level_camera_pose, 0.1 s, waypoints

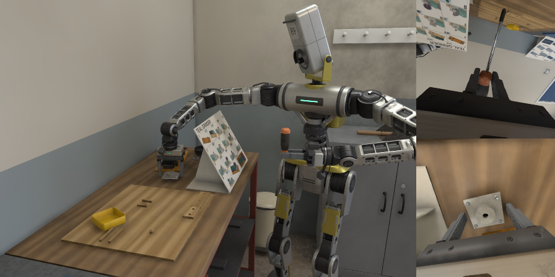R -176 558 1408, 0 100 0, -100 -1 9, 88. L 266 369 1105, -99 0 16, -16 0 -99, 26. Base. Camera 584, 0 27 96, 100 1 0
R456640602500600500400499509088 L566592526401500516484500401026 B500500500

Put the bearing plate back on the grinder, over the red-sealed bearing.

R456640602500600500400500509063 L566592526401500516484500401000
